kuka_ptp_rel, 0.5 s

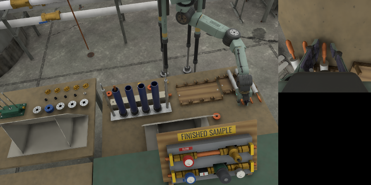R joints -52 79 87 64 -69 -90 -12, 831 257 708, 0 17 -99, 0 -99 -17, 34. Torso joints 619. Base. Camera 1603 -343 2007, -61 -5 -79, 10 99 -13

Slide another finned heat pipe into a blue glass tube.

PTP_REL {A1 0.13, A2 0.00, A3 0.19, A4 -0.03, A5 0.34, A6 0.00, A7 -0.15}
GRIP(0.1)
